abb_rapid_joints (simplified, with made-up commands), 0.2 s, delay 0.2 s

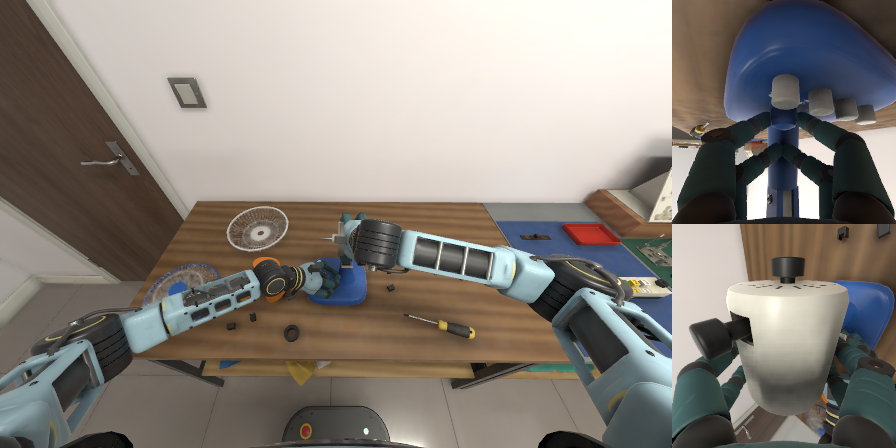R joints 61 33 -76 121 -151 86 79, 499 -38 236, 65 13 -75, -75 1 -66, 81, tips 19 -46 131, 19 51 131, -19 51 132, -19 -47 132. L joints 38 38 -74 94 61 -27 -106, 484 7 58, 35 -68 -65, 89 46 0, 20, tips 19 18 130, 19 -18 130, -19 -8 127, -19 4 126. Torso joints 781. Base. Head 0 47. Camera 135 -1 681, 68 0 -73, 0 -100 0
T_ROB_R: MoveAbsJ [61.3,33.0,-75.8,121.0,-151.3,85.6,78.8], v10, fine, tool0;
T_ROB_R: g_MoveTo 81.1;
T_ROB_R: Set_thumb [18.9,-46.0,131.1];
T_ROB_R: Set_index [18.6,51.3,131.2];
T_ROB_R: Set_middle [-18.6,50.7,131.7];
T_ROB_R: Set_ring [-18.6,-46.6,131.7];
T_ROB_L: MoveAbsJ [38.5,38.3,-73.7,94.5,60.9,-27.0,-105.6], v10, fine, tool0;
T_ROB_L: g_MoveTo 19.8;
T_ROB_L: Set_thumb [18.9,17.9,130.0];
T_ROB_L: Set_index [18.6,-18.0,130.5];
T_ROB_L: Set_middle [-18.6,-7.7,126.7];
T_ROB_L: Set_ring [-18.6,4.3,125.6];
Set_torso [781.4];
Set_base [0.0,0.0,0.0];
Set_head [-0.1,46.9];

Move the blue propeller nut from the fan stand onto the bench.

T_ROB_R: MoveAbsJ [61.4,32.8,-75.6,121.3,-151.0,85.9,78.8], v10, fine, tool0;
T_ROB_R: g_MoveTo 66.3;
T_ROB_R: Set_thumb [18.3,-6.9,123.2];
T_ROB_R: Set_index [15.6,-8.7,112.2];
T_ROB_R: Set_middle [-21.6,-14.3,111.6];
T_ROB_R: Set_ring [-21.6,12.4,111.6];
T_ROB_L: MoveAbsJ [38.7,40.2,-72.9,97.6,60.1,-28.3,-103.8], v80, fine, tool0;
T_ROB_L: g_MoveTo 5.4;
T_ROB_L: Set_thumb [18.9,12.2,128.1];
T_ROB_L: Set_index [18.6,-9.0,127.5];
T_ROB_L: Set_middle [-18.6,-9.1,127.0];
T_ROB_L: Set_ring [-18.6,8.5,127.6];
